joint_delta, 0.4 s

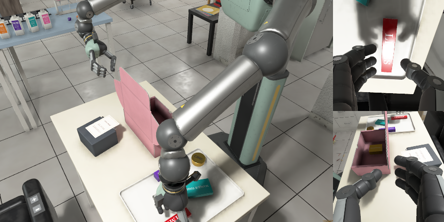R joints 81 14 -111 28 -58 75 103, 651 -79 220, -22 84 -50, 97 25 0, 21, tips 0 -21 145, 23 19 146, 0 19 146, -23 19 146. L joints 83 44 -126 46 -55 22 25, 591 535 70, 0 0 -100, -24 97 0, 41, tips 0 30 145, 23 -29 147, 0 -29 147, -23 -29 147. Torso joints 846. Base. Camera 735 883 805, -26 -71 -66, -94 34 0

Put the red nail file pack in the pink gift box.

R500500500500500500500501t500501500i500500501m500500501r500500501 L439465503432538521500496t500498500i500502500m500502500r500502500 B500500500
